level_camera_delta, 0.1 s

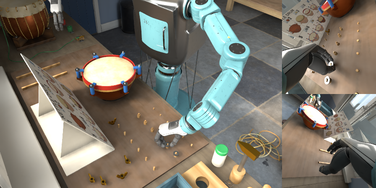R -413 579 1185, 0 100 0, 12 0 -99, 60, tips 15 9 124, 21 84 125, 4 84 125. L 95 761 572, -1 100 0, 98 1 -17, 15, tips 15 -32 124, 24 -62 125, 6 -62 126. Base. Camera 790, -1 67 75, 100 1 0

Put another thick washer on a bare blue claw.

R500500500500500500501t500500500i500499500m500500500 L500493500500501500486t500493498i500500500m500503499 B500500500
